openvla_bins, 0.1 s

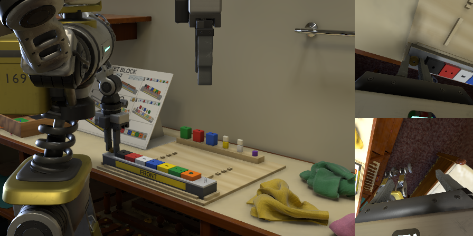R 41 -76 842, 0 97 24, 0 24 -97, 110. L -212 98 1720, 0 97 24, 80 14 -58, 23. Base. Camera 1361, 0 -97 -24

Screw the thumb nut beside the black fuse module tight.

128 128 128 128 128 128 255 128 128 128 128 171 139 43 128 128 128
